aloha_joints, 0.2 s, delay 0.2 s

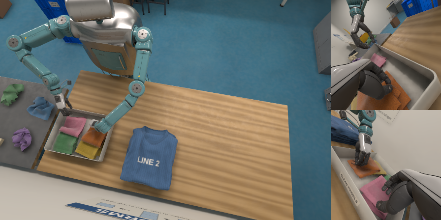R joints 90 61 -102 120 37 -42 65, 508 -191 891, 11 15 -98, 93 33 15, 29, tips 15 25 124, 21 69 125, 4 69 125. L joints 77 8 -78 45 105 -66 -74, 567 11 826, 2 -2 -100, 15 99 -1, 3, tips 16 -41 122, 20 -58 124, 4 -61 124. Torso joints 278. Base. Camera 803 521 1982, -36 -8 -93, -20 98 -1
[1.350, 0.141, -1.357, 0.783, 1.831, -1.147, -1.285, 0.03, 0.016, -0.041, 0.122, 0.020, -0.058, 0.124, 0.004, -0.061, 0.124, 1.568, 1.059, -1.784, 2.095, 0.647, -0.735, 1.143, 0.31, 0.015, 0.025, 0.124, 0.021, 0.069, 0.125, 0.004, 0.069, 0.125, 0.278, 0.000, 0.000, 0.000]

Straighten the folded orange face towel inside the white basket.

[1.374, 0.154, -1.334, 0.815, 1.838, -1.168, -1.259, 0.00, 0.017, -0.053, 0.118, 0.020, -0.048, 0.121, 0.005, -0.056, 0.123, 1.568, 1.059, -1.784, 2.095, 0.647, -0.735, 1.142, 0.31, 0.015, 0.025, 0.124, 0.021, 0.069, 0.125, 0.004, 0.069, 0.125, 0.278, 0.000, 0.000, 0.000]
